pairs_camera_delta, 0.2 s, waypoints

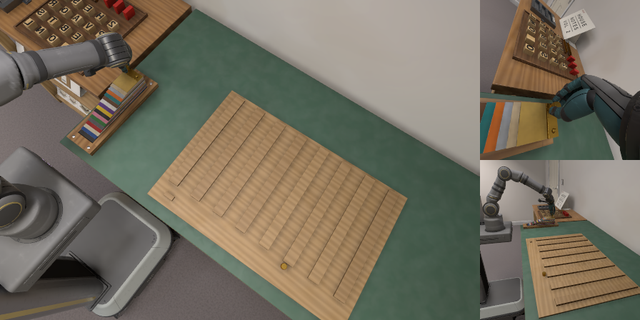R -340 -275 891, -4 34 94, -31 -90 32, 9, tips 13 29 104, 18 50 105, 3 51 106. Base. Camera 1702, 4 -34 -94

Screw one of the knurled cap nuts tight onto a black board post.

position x=+0 y=-1 z=+0 rotation rx=-1.8 ry=+16.2 rz=+43.4 grip=-9 thumb thumb_x=+1 thumb_y=+10 thumb_z=-3 index index_x=-1 index_y=-6 index_z=-2 middle middle_x=+0 middle_y=-3 middle_z=-2 | base forward=+0 left=+1 turn_left=+0.0
